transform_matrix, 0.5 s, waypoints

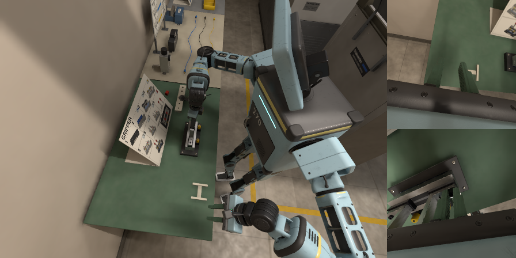R 364 -196 108, 0 -1 -100, -48 -88 1, 9. L 409 316 236, 62 -25 -74, -36 -93 0, 30. Base. Camera 539 392 984, -15 -51 -85, -98 20 6
right matrix: 0.875 -0.484 -0.002 0.364 -0.484 -0.875 -0.008 -0.196 0.002 0.009 -1.000 0.108; gripper: 0.009
left matrix: 0.691 -0.364 0.625 0.409 -0.267 -0.931 -0.247 0.316 0.672 0.004 -0.741 0.236; gripper: 0.030
base: 0.000 0.000 0.000

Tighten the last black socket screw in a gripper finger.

right matrix: 0.064 -0.998 -0.002 0.366 -0.998 -0.064 -0.009 -0.196 0.009 0.002 -1.000 0.108; gripper: 0.000
left matrix: 0.692 -0.365 0.623 0.409 -0.269 -0.931 -0.247 0.316 0.670 0.003 -0.742 0.236
